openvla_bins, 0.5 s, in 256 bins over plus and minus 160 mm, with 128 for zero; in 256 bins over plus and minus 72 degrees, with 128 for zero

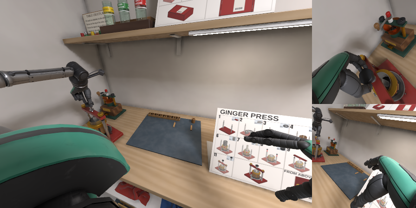R 257 141 245, -44 49 76, -15 -87 47, 96, tips 15 -12 123, 21 106 124, 4 106 125, -13 107 122, -28 104 102. L -389 -3 604, 5 88 48, 76 28 -59, 38, tips 16 -20 124, 24 -73 125, 6 -72 125, -9 -40 58, -21 -40 53. Base. Head 46 26. Camera 527, -5 -87 -48

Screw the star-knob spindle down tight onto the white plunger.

128 128 128 128 128 128 255 128 128 128 128 128 128 128 128 128 128 128 128 128 128 128 128 128 128 133 207 171 60 128 129 129 128 126 129 128 128 128 127 127 127 128 127 127 128 128 128 128 128
